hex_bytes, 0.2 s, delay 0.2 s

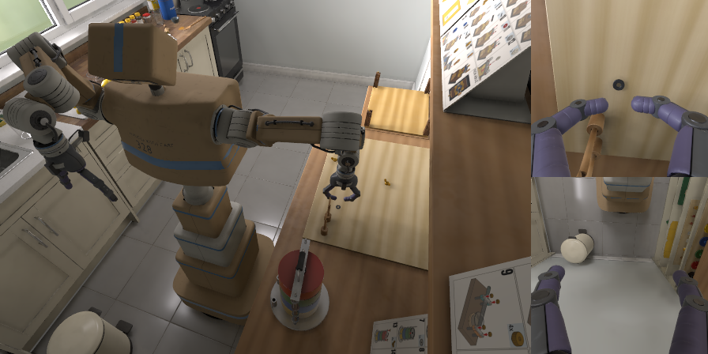R -497 565 493, 0 100 0, 94 0 -33, 126, tips 0 -74 146, 0 74 147. L 215 902 684, 0 100 0, 99 0 -16, 24, tips 0 21 130, 0 -20 130. Base. Camera 957, -5 74 67, 100 7 0

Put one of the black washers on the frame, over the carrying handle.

8008008008008008000008008008008008008008027FF8BB800800800CF0800800800800800800800800800
